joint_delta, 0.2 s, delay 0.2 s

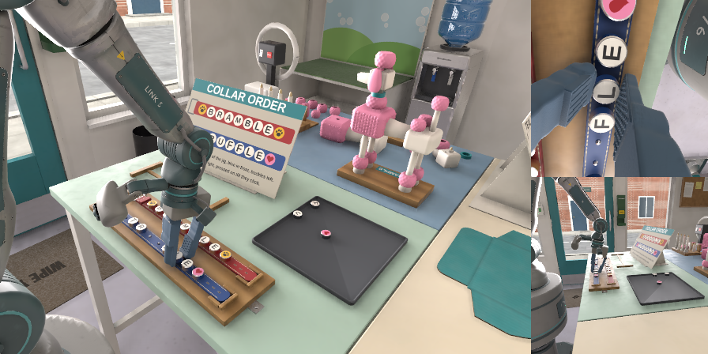R joints -6 11 134 4 46 -79, 346 48 853, -19 3 -98, -97 13 20, 22. Torso joints 67. Base. Camera 44 -446 1370, 66 56 -50, 66 -75 4

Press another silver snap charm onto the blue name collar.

R501498500499502499490 B500500500
